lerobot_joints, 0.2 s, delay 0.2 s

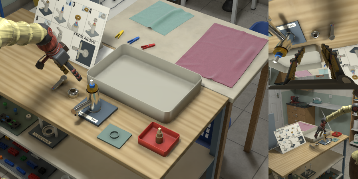R joints -31 2 27 94 -21 35 46, 600 276 135, 43 2 -90, 1 100 3, 66. Torso joints 74. Camera -201 -964 1299, 51 55 -66, 73 -69 -1
{"j1.pos": -30.8, "j2.pos": 2.1, "j3.pos": 27.3, "j4.pos": 94.5, "j5.pos": -20.7, "j6.pos": 34.8, "j7.pos": 46.5, "grip.pos": 50, "t1.pos": 73.8}

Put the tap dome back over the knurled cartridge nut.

{"j1.pos": -32.2, "j2.pos": 1.6, "j3.pos": 33.6, "j4.pos": 96.9, "j5.pos": -32.4, "j6.pos": 22.5, "j7.pos": 51.0, "grip.pos": 50, "t1.pos": 73.8}
